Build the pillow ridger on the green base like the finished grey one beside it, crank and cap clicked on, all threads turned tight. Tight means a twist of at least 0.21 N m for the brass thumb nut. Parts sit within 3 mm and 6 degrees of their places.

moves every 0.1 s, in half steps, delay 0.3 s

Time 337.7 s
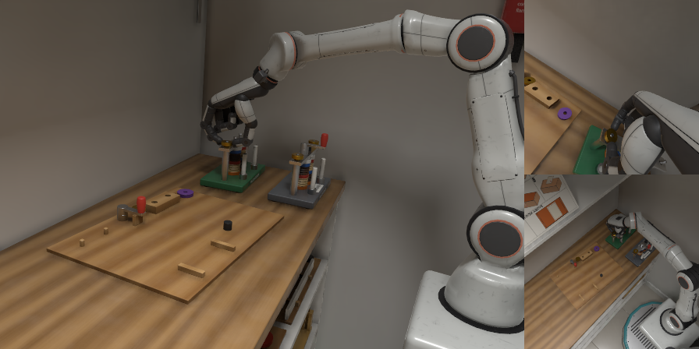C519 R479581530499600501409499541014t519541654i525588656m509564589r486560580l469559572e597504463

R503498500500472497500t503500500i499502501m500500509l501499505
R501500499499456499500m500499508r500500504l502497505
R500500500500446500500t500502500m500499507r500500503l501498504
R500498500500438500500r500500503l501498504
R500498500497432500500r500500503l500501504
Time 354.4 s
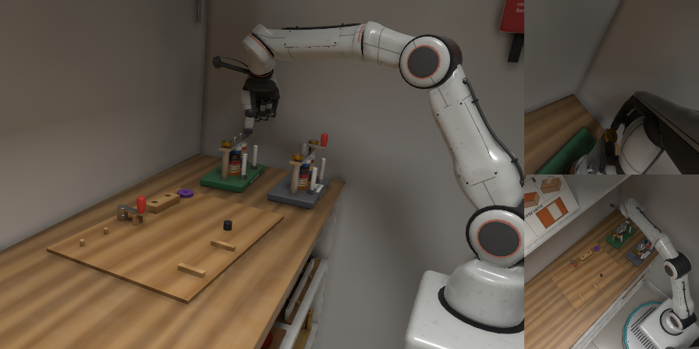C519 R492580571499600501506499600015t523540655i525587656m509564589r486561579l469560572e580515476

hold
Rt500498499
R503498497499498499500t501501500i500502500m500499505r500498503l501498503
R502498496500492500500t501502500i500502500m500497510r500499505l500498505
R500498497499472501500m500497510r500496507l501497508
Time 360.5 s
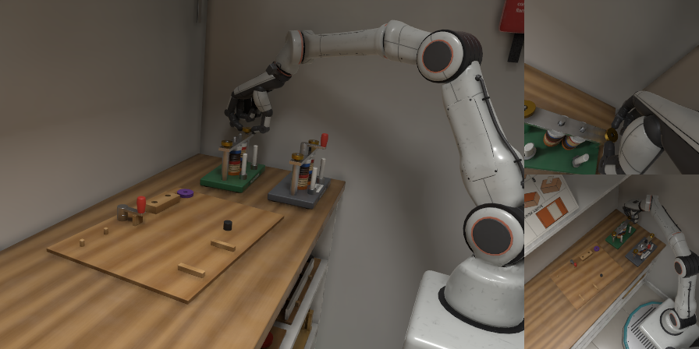C519 R491580571501600501413500549014t524541654i524592656m509562605r486557594l469556584e591512481

R501498499499510501500t500504499i500498499m500500499r500500499l501500499
R503498497499532501500t500507498i500495497m500500496r500500496l501501496
R504498496500548500500t501509497i501493496m500500495
R502496496501552499500m500500495r500500496l501501496
R502496496503554500500t501508498i501492497m500500495r500500496l501501497
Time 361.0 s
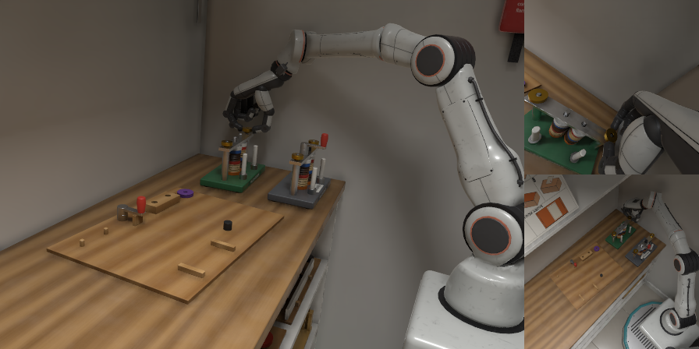C519 R491580571500600501407500537014t524540654i525588657m509562605r486557594l470556584e590513484

R502496496503552500500m500500496r500500496l501501497
R502496496501552499500m500500496r500501496l500501497
R500496497501558499500m500500496r500501496l500500497
R500496497501566499500m500500496r500501496l500501497
R502496496503574497500m500500496r500501496l500501497
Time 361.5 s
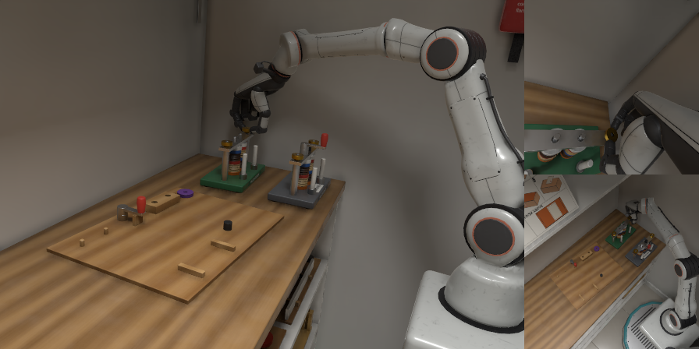C519 R492580571499600500439500579011t523543654i525588656m509562596r486557587l470558578e590509476

R500496497503578497500t502506498i501494498
R500496497503554497500t500502499i500498499m500500501r500500501l500499501
R499496499501526499500t500499500i500501500m500500503r500499503l500499502
R499496499500508497500
Rt501498500i500502500r500500501
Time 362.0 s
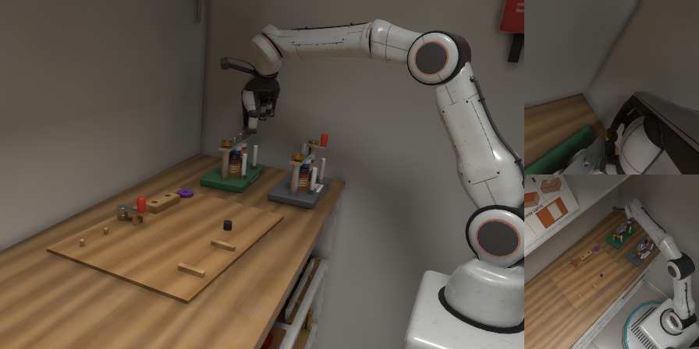C519 R492580570499600500494500600011t523542655i525587656m509562591r486558581l469559573e583513476

Rt501498500i500502500
Rt500497499i499504499
Rt500498500m500500502r500500502l501499502
Rt501500500i499503500m500500506r499500504l500499502
R503498500500498500500m500500508r499499506l500499502
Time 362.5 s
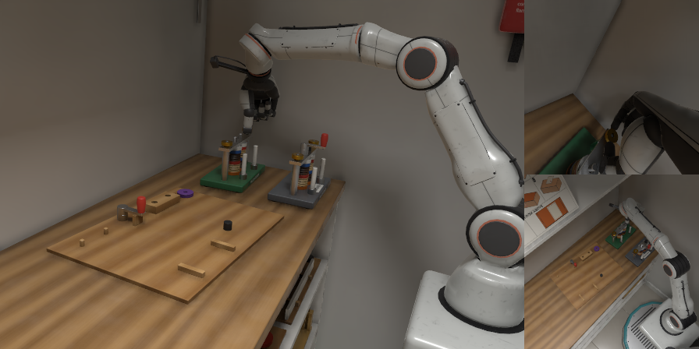C519 R491580570500600501506499600016t523539655i525590657m509562594r487558584l469558575e579515476

R503498500500494500500m500500508r500500506l500499502
R503498500500476500500m500500505r500500503l500500502
R501500499500444500500m500500503r500500503l501500502
R503498500499426501500l501500502
R501496501500430503500r500500502l500500502
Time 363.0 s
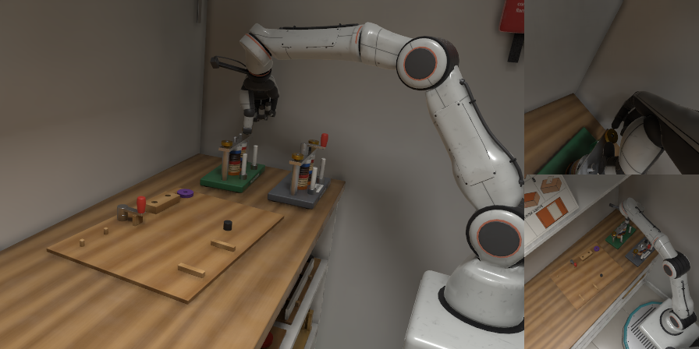C519 R492580570500600501504499600018t524539654i524594656m509562602r486557590l469557578e580515476

R501496501500436503500l500500502
R501496501500442503500m500500501l500500502
R501496501500446503500l501500502
R501498501500446503500l501500502
R500498500498448504500t500504500i500496500l501499502
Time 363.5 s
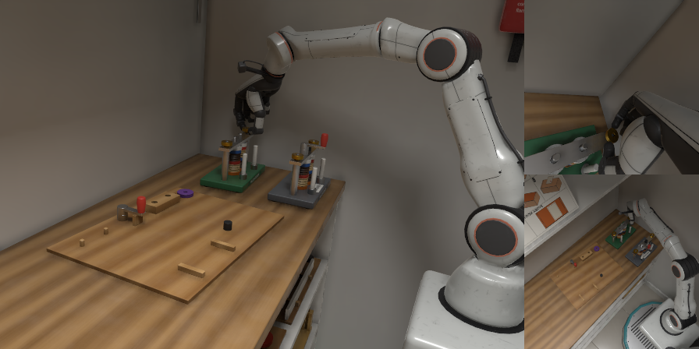C519 R491580571502600501443500582018t524539654i524594656m509561605r486557593l469556582e590510476

R500496500497448503500t500505500i500495500
R500496500499450501500
R500498500499468501500t500498500i501495500
R500498500499486501500i501495500
R501498499499500501500t500499500i500499500
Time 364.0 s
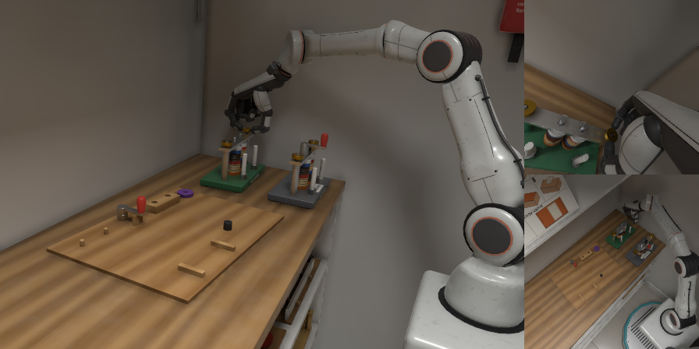C519 R491580571501600501412500548014t524541655i524591657m509561605r486557594l470556584e591512481

R503498497499512501500t500504498i500498498m500501498r500500498l500500499
R503498497499532501500t501507498i501495497m500499495r500500496l500500496
R504498499501550501500t500508497i501493496m500499495r500500496l501501496
R503496497503554500500i501493497m500500495r500500496l501501496
R502496496501552499500t501508498i501492497m500500495r500500496l501501496
